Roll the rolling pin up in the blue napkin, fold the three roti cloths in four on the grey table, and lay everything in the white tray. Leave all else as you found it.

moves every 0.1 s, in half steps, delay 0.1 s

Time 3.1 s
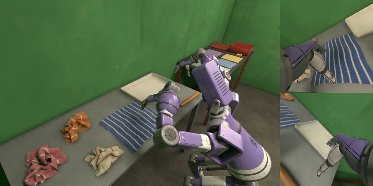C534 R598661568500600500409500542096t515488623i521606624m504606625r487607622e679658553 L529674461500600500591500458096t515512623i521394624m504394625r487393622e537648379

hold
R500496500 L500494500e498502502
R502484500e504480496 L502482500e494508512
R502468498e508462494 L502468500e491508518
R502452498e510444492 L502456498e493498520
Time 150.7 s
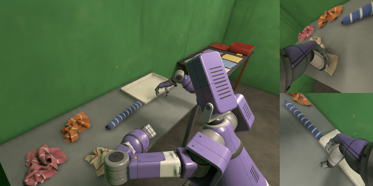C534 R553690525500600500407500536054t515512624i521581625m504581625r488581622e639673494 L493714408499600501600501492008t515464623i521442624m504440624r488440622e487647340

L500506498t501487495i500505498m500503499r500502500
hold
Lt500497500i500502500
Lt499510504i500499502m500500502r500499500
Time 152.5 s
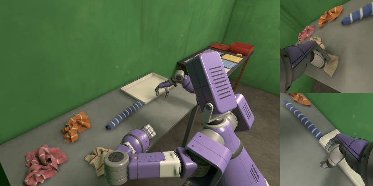C534 R553690525500600500407500536054t515512624i521581625m504581625r488581622e639673494 L492714408499600501600501492000t515456623i521446625m504447625r488450622e487647340

Lt500497500i500504500m500505500
Lt501496500i500505500m500505500
Lt501495500i500506499m500505500
Lt501495499i500503499m500501499
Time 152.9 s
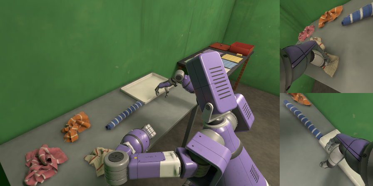C534 R553690525500600500407500536054t515512624i521581625m504581625r488581622e639673494 L492714408498600501600502492000t515458625i521448626m504451626r488453622e487647340

L500504500t501489496i499507497m500503498
Lt502480493i498511495m501506497
L500498500t503478492i498512495m501507497
L500492500
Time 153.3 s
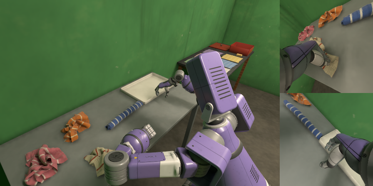C534 R553690525500600500407500536054t515512624i521581625m504581625r488581622e639673494 L492714408499600501600501492000t513457625i521451625m504453625r488453622e487647340

L500484500
L500478500
L500478500
L500480500
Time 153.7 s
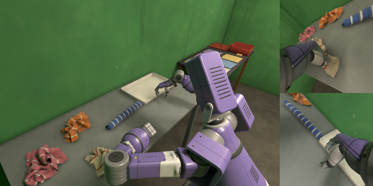C534 R553690525500600500407500536054t515512624i521581625m504581625r488581622e639673494 L492711408499600501600501492000t513458625i520451625m504453625r488453622e487645339

L500484500t502498499i501499500m500497500r500496500
L498486500t502499499i501498501
L498486500t502500499i501495502m500496500r500495500
L498488500t501499499i501497501
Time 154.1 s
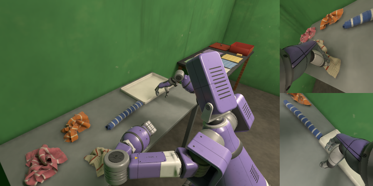C534 R553690525500600500407500536054t515512624i521581625m504581625r488581622e639673494 L492708408499600501600501492000t514459625i520449626m504450625r488450622e487644339

L500488502t501505499i500499498m500493500r500493500
L498490502t501501499i500496500m500498500r500498500
L498492502t501506500i500493500m500494500r500493500
L496492502t500502500i500495500m500498500r500498500
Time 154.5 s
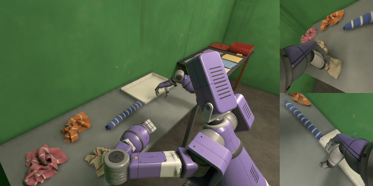C534 R553690525500600500407500536054t515512624i521581625m504581625r488581622e639673494 L492705408499600501600501492001t515461624i521446625m504445625r488445622e487643338

L496492502t500507500i500493499m500492500r500492500
L496494502t500502500i500498500m500498500r500498500
L496496502t500507500i500493500m500493500r500493500
Lt500509500i500491500m500491500r500491500
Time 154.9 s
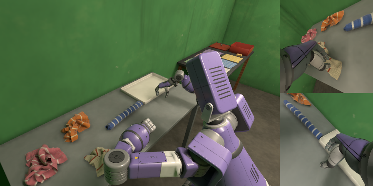C534 R553690525500600500407500536054t515512624i521581625m504581625r488581622e639673494 L491704408499600501600501492012t515466624i521440625m504440625r488439622e487642338

hold
hold
hold
hold
L502502498500502500500i500501500m500501500r500501500
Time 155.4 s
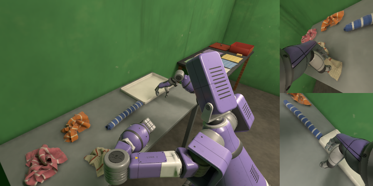C534 R553690525500600500407500536054t515512624i521581625m504581625r488581622e639673494 L491704409499600501600501492029t515475624i521431625m504431625r488430622e487642338

L506504498500504500500t500497500i500502500m500502500r500503500
L512506496500506500500i500501500m500501500
L518508495500510502500t501492499i500503500m500501500r500504500
L520508493500512502500t500497500i500503500m500504500r500503500e500496494
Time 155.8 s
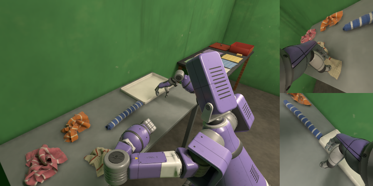C534 R553690525500600500407500536054t515512624i521581625m504581625r488581622e639673494 L492704408499600501599501490026t515473624i521432625m504432625r488432622e487643338

L520510493500512502500i500501500m500501500r500504500
L518512495500510502500t500494498i500504499m500503499
L518514495500510500500t500498500i500504500m500504500r500503500
L516512495500508500500t500498501
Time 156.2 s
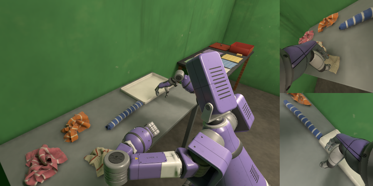C534 R553690525500600500407500536054t515512624i521581625m504581625r488581622e638673494 L496706407497600501598503482019t515469624i521435625m504434625r488437622e487643337

L512512494500506500500i500502501m500504501r500502500
L508512498500504502500t500498500i500501500m500501500
L504514498t501491497i500505499m500503499
L502514500500502500500t500499500i500501500m500501500
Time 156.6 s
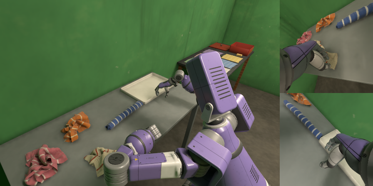C534 R553690525500600500407500536054t515512624i521581625m504581625r488581622e638673494 L499709406497600501597503477013t515467624i521439625m504439625r488439622e487644337

L500514500t500502500
L500512500t499505502
L500512500
L500512500
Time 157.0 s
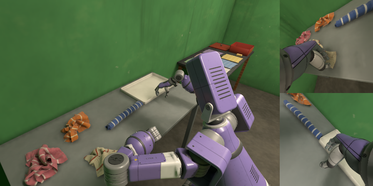C534 R553690525500600500407500536054t515512624i521581625m504581625r488581622e638673494 L499712406497600501597503476011t515466624i521440625m504440625r488439622e487646337

L500512500
L500510500
L500506500
hold
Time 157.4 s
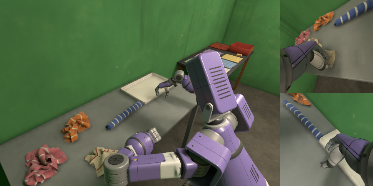C534 R553690525500600500407500536054t515512624i521581625m504581625r488581622e638673494 L499714406497600501597503476012t515467625i521440625m504440625r488439622e487647337

Lt500500499
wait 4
L500502500
L500504500
L500504500
Lt500502501i500498500m500498500r500498500
L496504500t501502501
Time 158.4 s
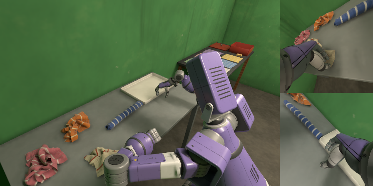C534 R553690525500600500407500536054t515512624i521581625m504581625r488581622e638673494 L499714406497600501597504476012t514467624i521440625m504440625r488439622e487648337

Lt501505501i500496500m500496500r500496500
L494504500
L494504502t501506500i500497500m500497500r500497500
Lt501506500i500498500m500498500r500498500
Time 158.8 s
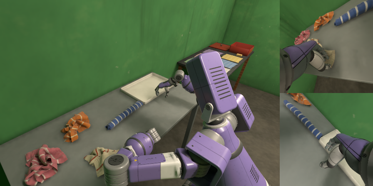C534 R553690525500600500407500536054t515512624i521581625m504581625r488581622e638673494 L498714406497600501597503476019t515470624i521436625m504436625r488435622e487647337

L496504502t501506500i500497500m500497500r500497500
L496502502t501507500i500497500m500497500r500497500
L496502502t501508501i500496500m500496500r500496500
L496502500
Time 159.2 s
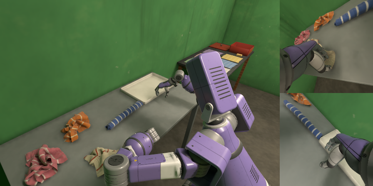C534 R553690525500600500407500536054t515512624i521581625m504581625r488581622e638673494 L497714407497600501597503476028t515475624i521433625m504433625r488432622e487647337

L496504500t501507501i500496500m500496500r500496500
L496504500t501507500
L496504502t500508500i500496500m500496500r500496500
L496502502
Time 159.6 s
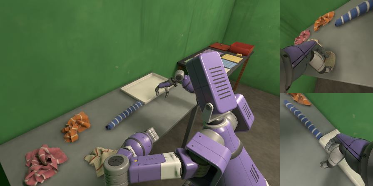C534 R553690525500600500407500536054t515512624i521581625m504581625r488581622e638673494 L496714407497600501597503476036t516480624i521429625m504428625r488428622e487647336

L496502502t500508500i500496500m500496500r500497500
L496504502t500506500m500498500
L496504502t500506500i500496500m500497500r500497500
L496502500
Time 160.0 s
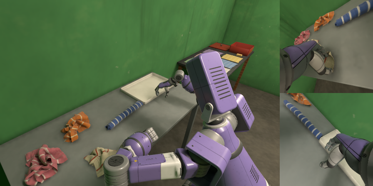C534 R553690525500600500407500536054t515512624i521581625m504581625r488581622e638673494 L495714407497600501597503476046t515486624i521425625m504425625r488424622e487647336

L496502500t500506500i500495500m500496500r500496500
L496504502i500497500
L496502502t500505500i500496500m500496500r500496500
L496502502
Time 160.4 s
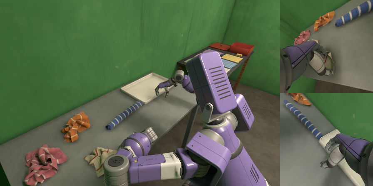C534 R553690525500600500407500536054t515512624i521581625m504581625r488581622e638673494 L495714407497600501597503476054t515490624i521421625m504421625r488420622e487647336

L496502502t500505500i500496500m500497500r500496500
L496504502
L496504500t500502500m500498500
Lt501501501i500498500
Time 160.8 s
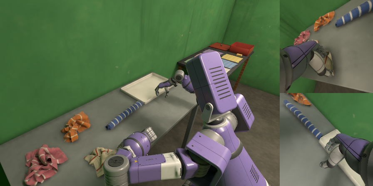C534 R553690525500600500407500536054t515512624i521581625m504581625r488581622e638673494 L494714408497600501597503476061t515493624i521418625m504418625r488416622e488647335

L498502500t501500501
Lt500499501
Lt500498500i500501500m500501500r500503500
L500504500t500491500i500505500m500503500r500506500
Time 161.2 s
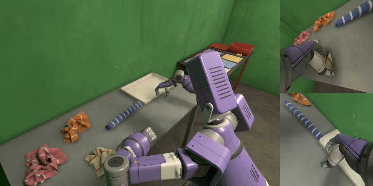C534 R553690525500600500407500536054t515512624i521581625m504581625r488581622e638673494 L493714407497600501597503476062t515493625i521416625m504417625r488416622e488647335

Lt501484499i500509500m500504499
L498504500500500500500t501482498i500509499m500505499r500504500
L498506500498500498500i500507499m500505499r500505500
Lt500494499i500505500m500505500r500507500
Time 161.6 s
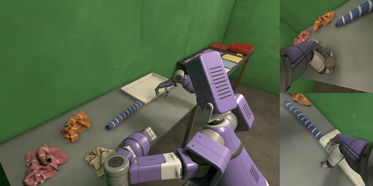C534 R553690525500600500407500536054t515512624i521581625m504581625r488581622e638673494 L493714407498600501597502476040t516479624i521426625m504422625r488422622e488647335

L500504500500500498500t500500501i500502500m500504500r500507500
L498504500500500498500t500502501m500503501r500506500
L500504500t500502501m500503501r500504500
L500504500t500503501i500501501r500503500
